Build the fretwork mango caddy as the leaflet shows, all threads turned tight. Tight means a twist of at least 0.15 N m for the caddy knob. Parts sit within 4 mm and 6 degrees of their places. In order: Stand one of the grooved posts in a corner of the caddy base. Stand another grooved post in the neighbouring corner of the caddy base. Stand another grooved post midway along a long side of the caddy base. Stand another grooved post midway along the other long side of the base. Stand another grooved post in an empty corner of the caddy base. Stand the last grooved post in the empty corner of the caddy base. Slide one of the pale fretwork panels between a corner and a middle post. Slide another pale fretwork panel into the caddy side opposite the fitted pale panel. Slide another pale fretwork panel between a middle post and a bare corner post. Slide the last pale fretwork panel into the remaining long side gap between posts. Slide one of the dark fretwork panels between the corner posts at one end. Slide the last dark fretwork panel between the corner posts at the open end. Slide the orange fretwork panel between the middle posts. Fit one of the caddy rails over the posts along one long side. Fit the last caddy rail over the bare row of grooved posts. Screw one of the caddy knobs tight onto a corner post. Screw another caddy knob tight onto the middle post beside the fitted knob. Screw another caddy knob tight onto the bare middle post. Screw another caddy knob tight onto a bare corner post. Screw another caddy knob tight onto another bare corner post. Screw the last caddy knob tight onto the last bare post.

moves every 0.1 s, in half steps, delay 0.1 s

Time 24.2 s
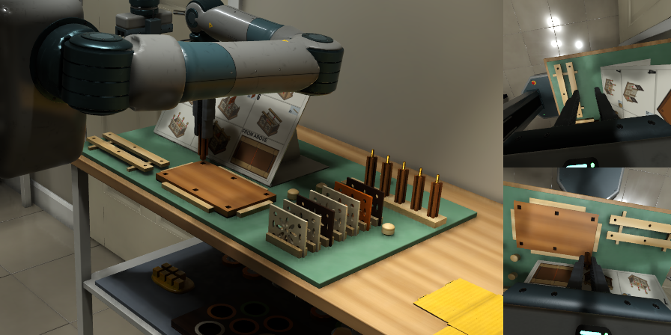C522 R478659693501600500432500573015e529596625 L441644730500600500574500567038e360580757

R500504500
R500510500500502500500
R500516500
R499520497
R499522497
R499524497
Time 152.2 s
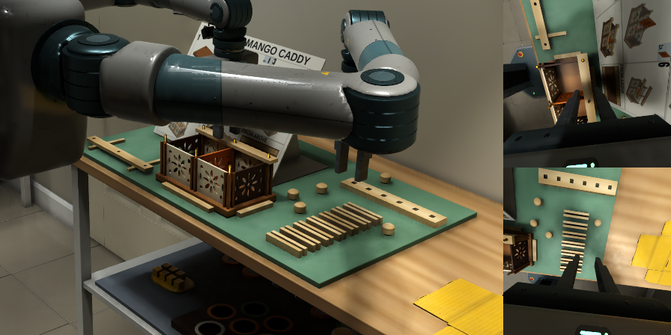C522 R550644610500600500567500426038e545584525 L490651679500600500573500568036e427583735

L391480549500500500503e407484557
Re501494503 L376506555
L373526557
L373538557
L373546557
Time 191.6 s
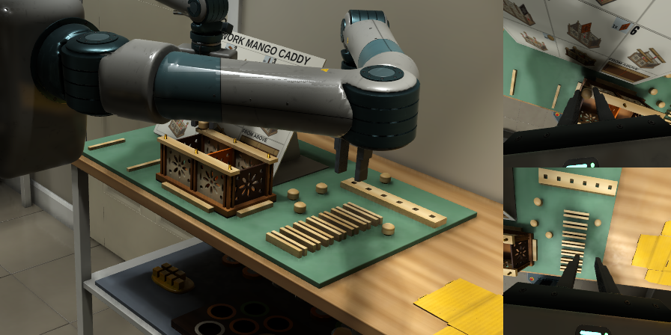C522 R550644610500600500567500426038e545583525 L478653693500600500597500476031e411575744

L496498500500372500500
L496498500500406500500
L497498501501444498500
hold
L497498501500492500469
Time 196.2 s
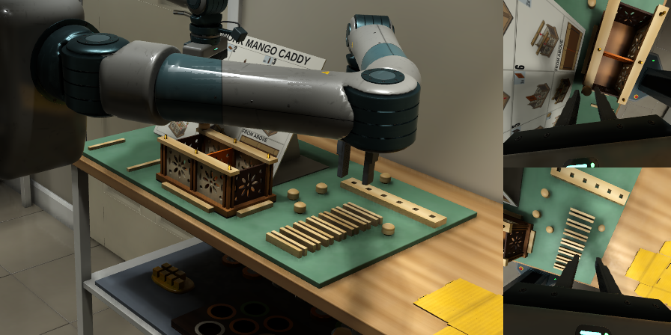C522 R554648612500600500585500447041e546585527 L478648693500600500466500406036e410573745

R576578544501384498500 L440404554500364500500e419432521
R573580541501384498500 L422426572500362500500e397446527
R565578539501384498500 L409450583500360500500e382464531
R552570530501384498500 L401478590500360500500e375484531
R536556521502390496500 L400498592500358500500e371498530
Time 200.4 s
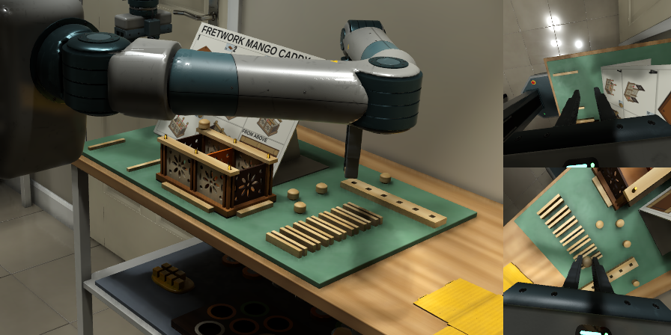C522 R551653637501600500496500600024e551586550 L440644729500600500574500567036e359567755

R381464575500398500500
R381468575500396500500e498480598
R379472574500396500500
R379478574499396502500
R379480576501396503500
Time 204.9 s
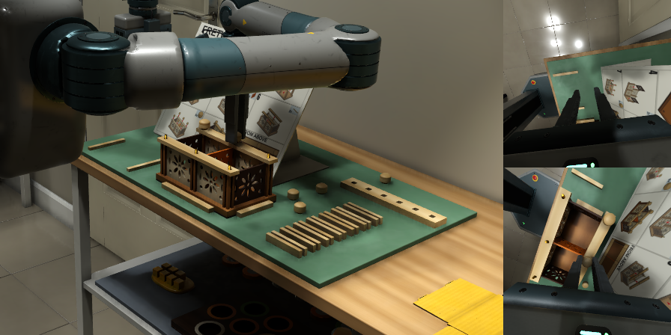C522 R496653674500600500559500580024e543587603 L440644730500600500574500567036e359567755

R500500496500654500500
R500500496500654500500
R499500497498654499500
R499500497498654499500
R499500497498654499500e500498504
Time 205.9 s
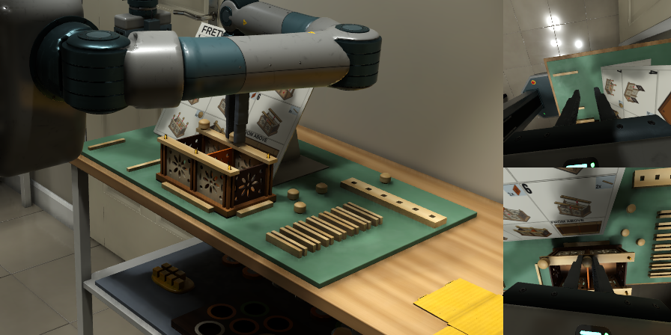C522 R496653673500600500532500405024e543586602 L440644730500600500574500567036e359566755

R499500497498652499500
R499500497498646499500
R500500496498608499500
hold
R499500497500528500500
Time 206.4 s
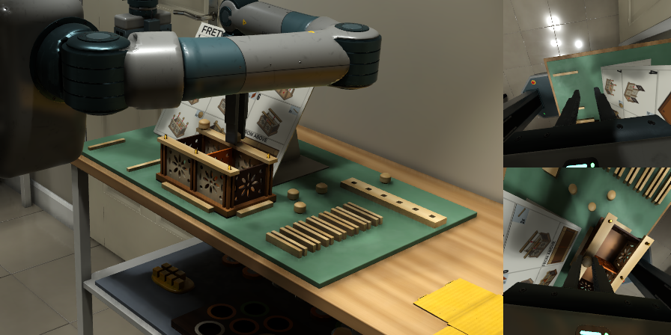C522 R496653673500600500444500417024e543586603 L440644730500600500574500567036e359567755

R499500497
hold
hold
hold
R499500497500500500510
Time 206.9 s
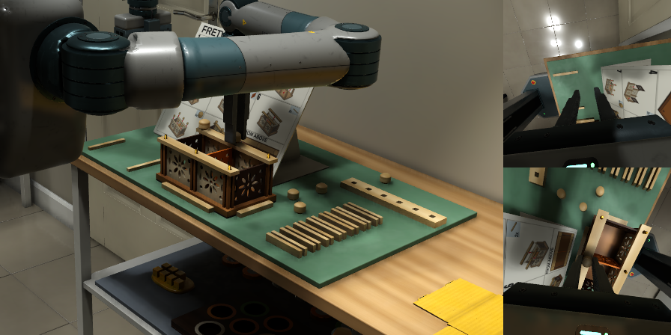C522 R496653673500600500438500422024e543586603 L440644730500600500574500567036e359567755

R499500497500500500507
R499498497500492500500
R499498497500452500500
R499498497500408500500
R499498497500372500500e500498500
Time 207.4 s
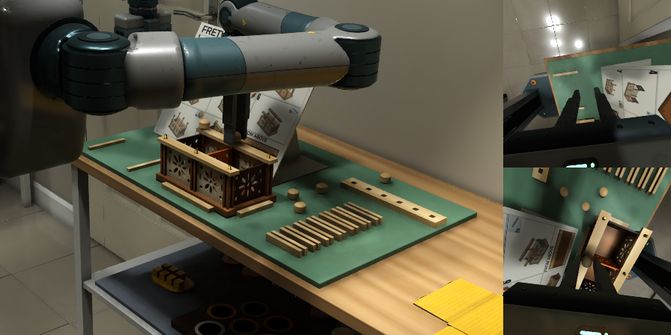C522 R496654673500600500448500415031e543586603 L440644730500600500574500567036e359567755

R501498498500356500500
R501498498500348500500
R501498498500346500500
R499498497502344501500
R499498497501344503500
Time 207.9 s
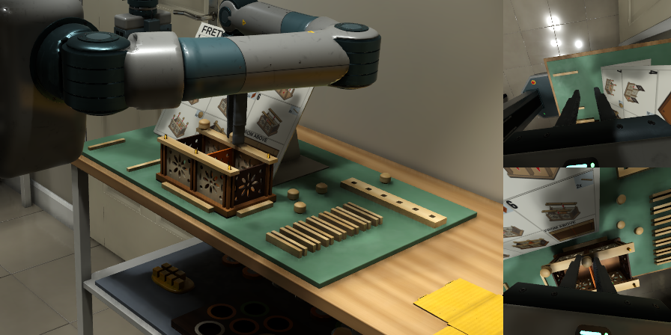C522 R496654673500600499541499409031e543586603 L440644730500600500574500567036e359567755

R499498497499344502500
R499498497500346500500e499498502
R499498497500346500500
R499498497502346501500
R499498497502344501500
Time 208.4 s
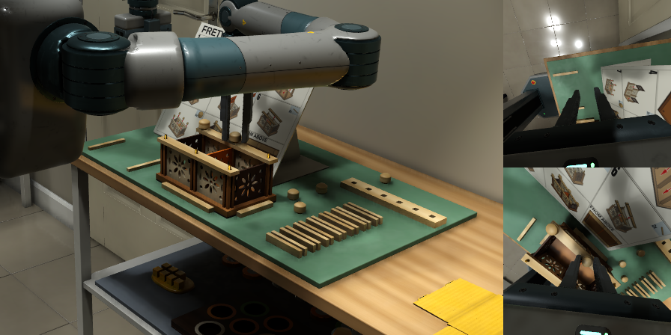C522 R496654673500600499599500490031e543586603 L440644730500600500574500567036e359567755

R499498497502344501500
R501498498500344500500
R499498497500346500500
R499498497500346500500e501500503
R499498497499346502500
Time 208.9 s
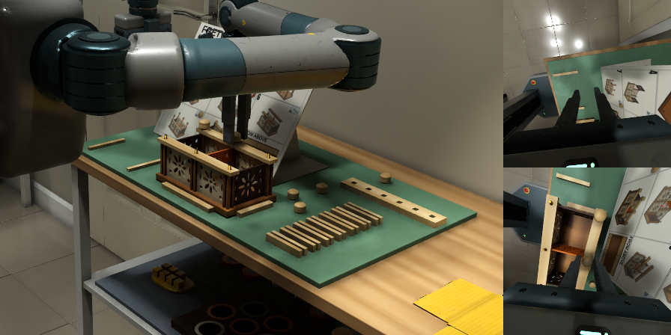C522 R496653673500600500558500581031e543587603 L440644730500600500574500567036e359567755

R500498496500344500500
R501498498500344500500
R499498497500344500500
R499498497500346500500e502500501
R499498497499346502500
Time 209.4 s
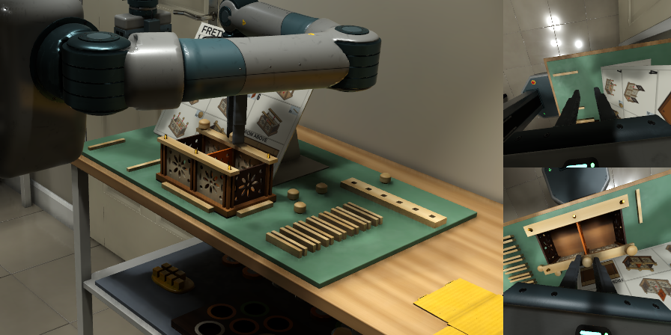C522 R496653673500600500459500591031e543587603 L440644730500600500574500567036e359567755

R499498497499346502500
R501498498500344500500
R501498498502344501500
R501498498502344501500e500500500
R500498496500352500500
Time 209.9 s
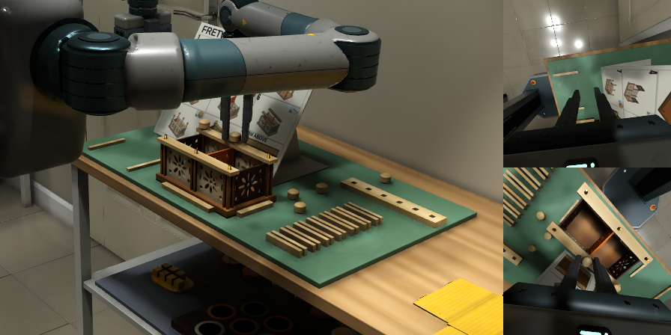C522 R496653674500600500401500510031e543587603 L440644730500600500574500567036e359567755

R499498497500392500500
R499500497500436500500
hold
R499500497500490500469
hold
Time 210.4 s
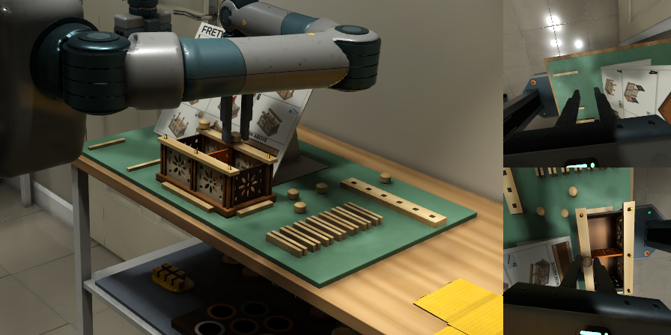C522 R496653673500600499411500454027e543587603 L440644730500600500574500567036e359567755

R499498497
hold
R499498497500508500500
R499498497500548500500
R499498497500592500500
R499498497500628500500
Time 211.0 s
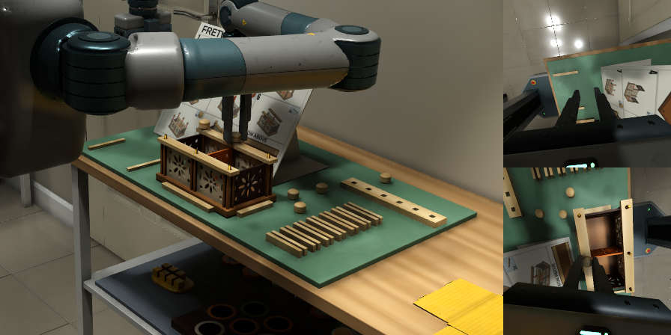C522 R496653673500600499404500471024e543587603 L440644730500600500574500567036e359567755

R499498497500646500500e502498501
R499498497500652500500
R500498496500654500500
R500498496500654500500
R502498496498654499500
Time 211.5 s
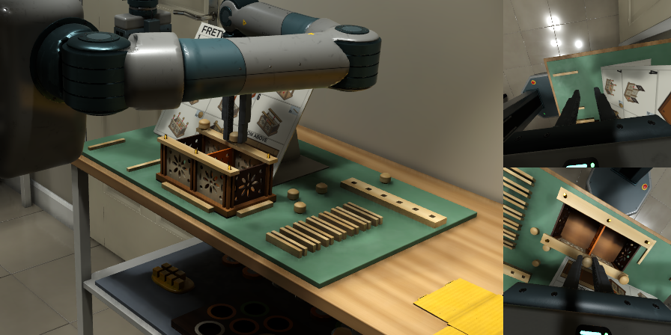C522 R496654673500600500424500565024e543587602 L440644730500600500574500567036e359567755

R501498498498656499500
R499498497498656499500e500498504
R499498497499656497500
R500498496499654497500
R500498496498654499500
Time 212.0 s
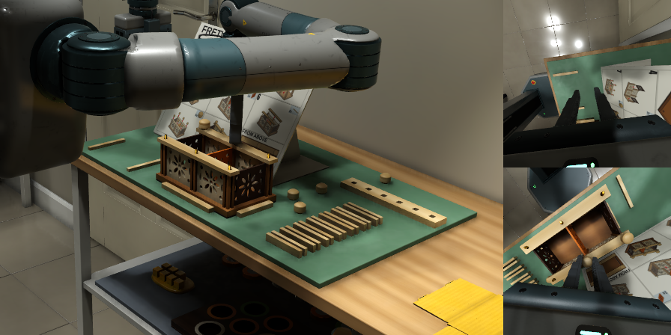C522 R496654674500600500508500600024e543587603 L440644730500600500574500567036e359567755

R500498496500654500500
R500498496500656500500e502500501
R500498496500656500500
R499498497500656500500
R499498497498656499500
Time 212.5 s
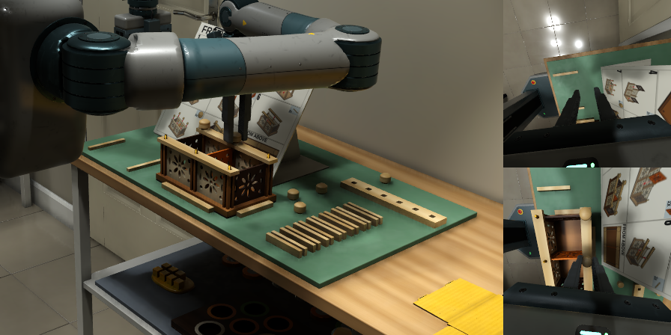C522 R496654673500600500590500543024e543587603 L440644730500600500574500567036e359567755

R499498497498656499500e500498504
R499500497500654500500
R499500497500654500500
R499500497500654500500
R499500497500656500500e500498504
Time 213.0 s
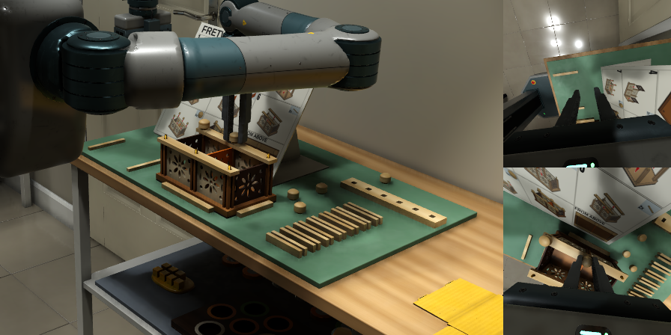C522 R496654673500600500583500444024e543587603 L440644730500600500574500567036e359566755

R499500497498656499500
R499500497498656499500
R499500497498656499500
R500500496500656500500
R500500496500648500500e500498500 Le504504500
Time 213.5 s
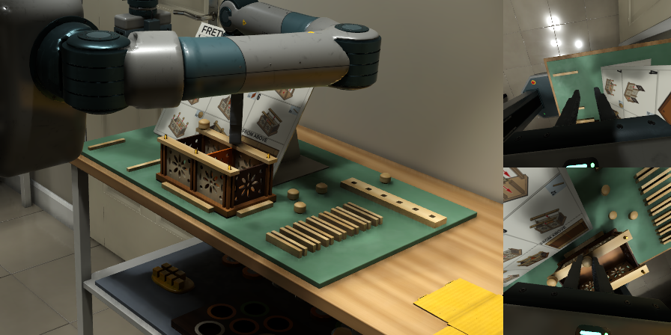C522 R496654674500600500492500400024e543586603 L440644730500600500574500567036e359566755

R500500496500608500500
R499500497498564499500
hold
hold
hold
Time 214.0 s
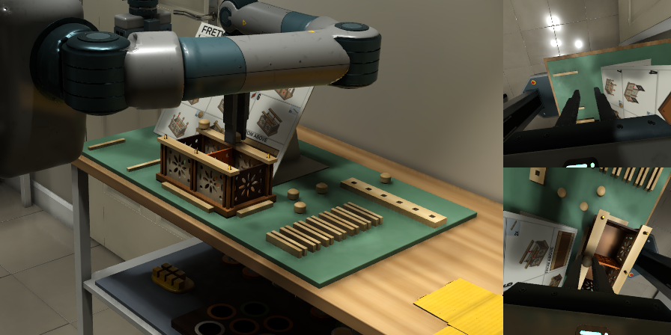C522 R496654674500600500439500421024e543586603 L440644730500600500574500567036e359567755

hold
R500500496500500500510
R500500496500498500507
hold
hold
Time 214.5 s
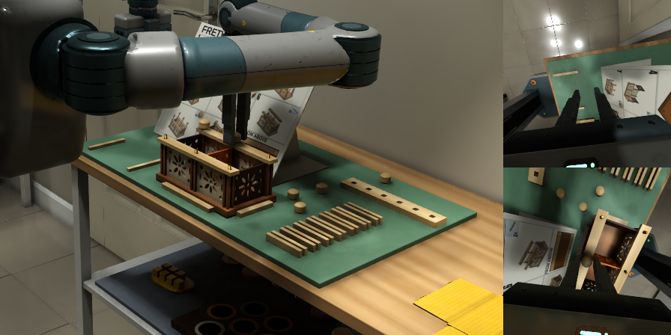C522 R496654673500600500438500421031e543586603 L440644730500600500574500567036e359567755

R501496498500492500500
R501498498500454500500
R501498498500410500500
R499498497500374500500
R499498497502356501500
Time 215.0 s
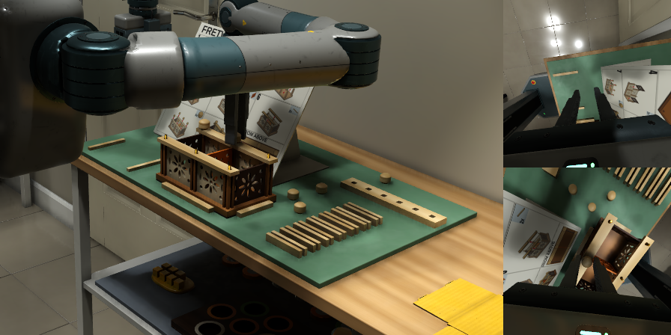C522 R496654673500600499462499407031e543586603 L440644730500600500574500567036e359567755

R499498497502348501500
R499498497502346501500
R499498497500344500500e501500503
R499498497500344500500
R499498497500344500500
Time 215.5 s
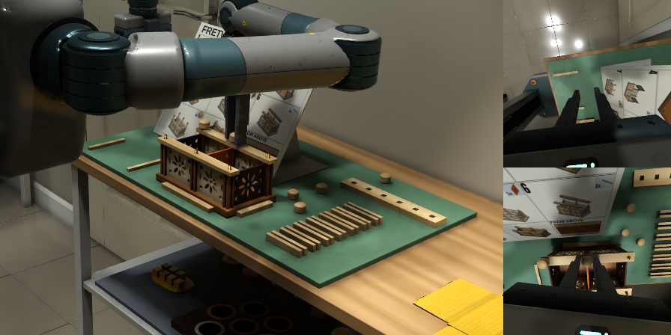C522 R496654673500600500559500419031e543587603 L440644730500600500574500567036e359567755

R499498497500346500500
R499498497500346500500
R499498497499346502500
R499498497499344502500e502502501
R499498497501344503500
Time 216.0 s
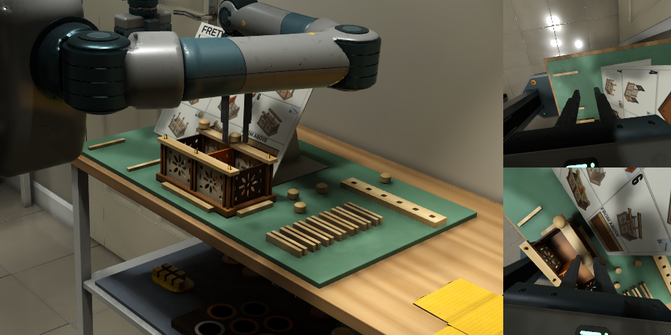C522 R496654673500600499599500511031e543587603 L440644730500600500574500567036e359566755

R501498498502344501500
R501498498502346501500
R499498497500346500500e501500503
R499498497500346500500
R499498497500344500500
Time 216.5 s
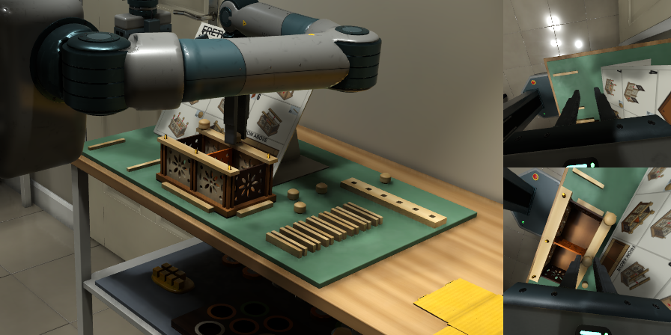C522 R496654673500600500540500591031e543587603 L440644730500600500574500567036e359567755

R499498497500344500500
R499498497500344500500
R499498497500344500500e502498501
R499498497499346502500
R499498497499346502500
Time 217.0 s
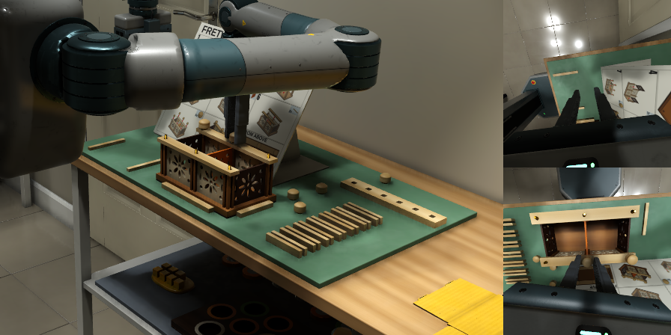C522 R496654673500600500433501574031e543587603 L440644730500600500574500567036e359567755

R499498497500346500500
R501500498502344501500
R501498498502344501500
R501498498500352500500e502498501
R499498497500392500500
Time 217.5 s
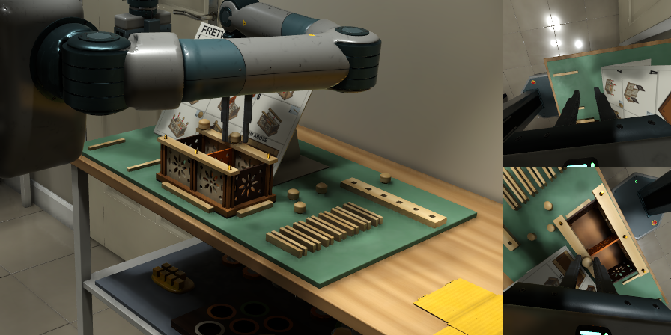C522 R496654673500600500401500489031e543587603 L440644730500600500574500567036e359567755

R499498497500436500500
hold
R499498497500490500469
hold
hold
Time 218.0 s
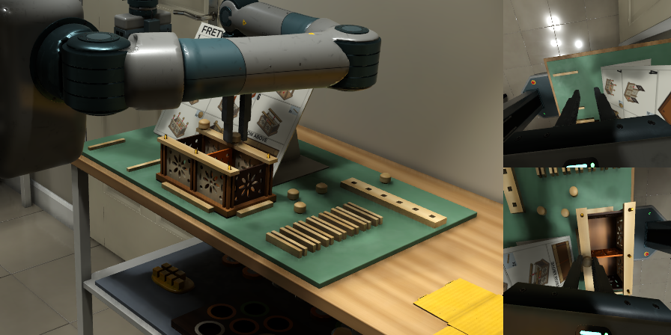C522 R496654673500600499412500453024e543587603 L440644730500600500574500567036e359567755

hold
R501498498500508500500
R501498498500548500500
R501498498501592498500
R499498497501628498500
R499500497501644498500
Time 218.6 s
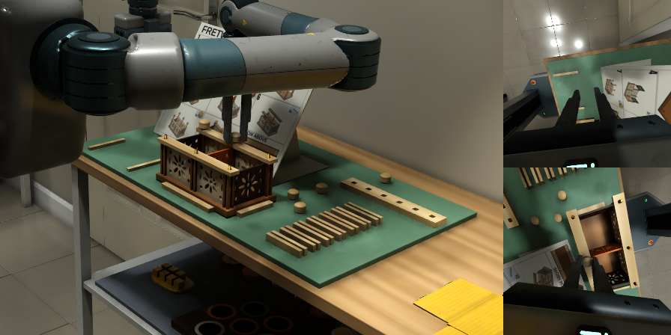C522 R496654673500600499401500489024e543587603 L440644730500600500574500567036e359567755

R499500497501652498500
R502500496500654500500e500498500
R502500496500656500500
R502500496498656499500
R500500496498656499500
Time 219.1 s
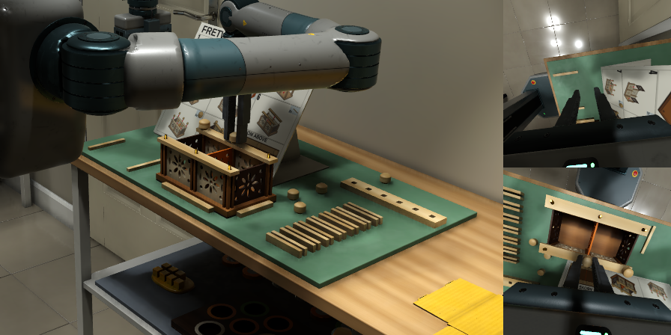C522 R496654673499600500439500579024e543587602 L440644730500600500574500567036e359567755

R499500497498654499500
R499500497498654499500
R500500496498654499500e500498504
R500500496498656499500
R500500496498656499500
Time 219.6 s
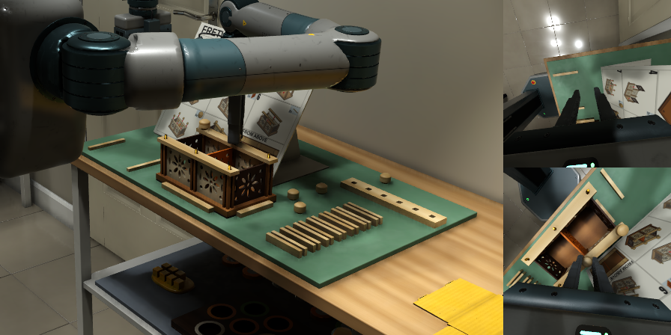C522 R496654674500600500528500596024e543587603 L440644730500600500574500567036e359567755

R500500496500656500500
R500500496500656500500
R499500497500656500500
R499500497498654499500e500500504
R499500497498654499500
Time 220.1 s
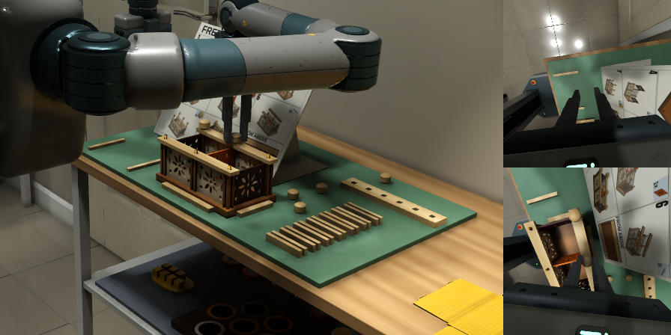C522 R496654673500600500597500523024e543587602 L440644730500600500574500567036e359567755

R499500497498654499500
R499500497500656500500
R499500497500656500500e502500501
R500500496500656500500
R499500497498656499500
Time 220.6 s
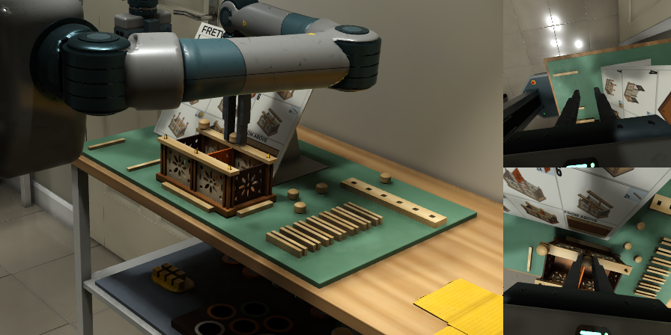C522 R496654673500600500561500421024e543587603 L440644730500600500574500567036e359567755

R499500497498656499500
R499500497498654499500
R500500496498654499500e501498503
R500500496498648499500
R500500496500610500500
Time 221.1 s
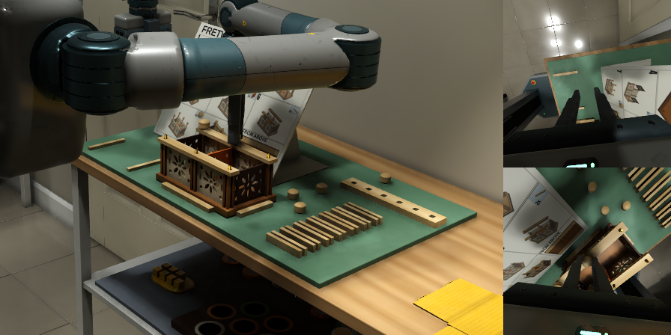C522 R496654674500600500472500404024e543587603 L440644730500600500574500567036e359567755

hold
hold
hold
hold
hold
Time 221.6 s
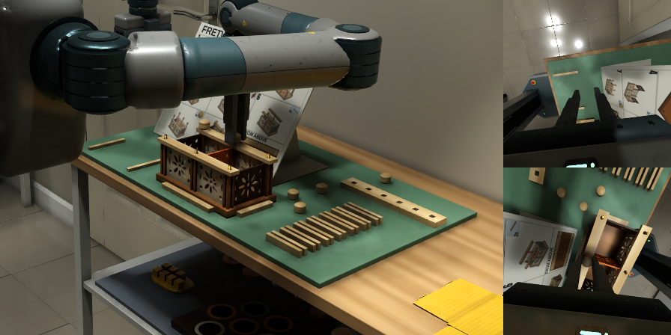C522 R496654673500600500439500421024e543586602 L440644730500600500574500567036e359566755

R499500497498500499510
R499500497498500499507
hold
hold
R501498498500494500500
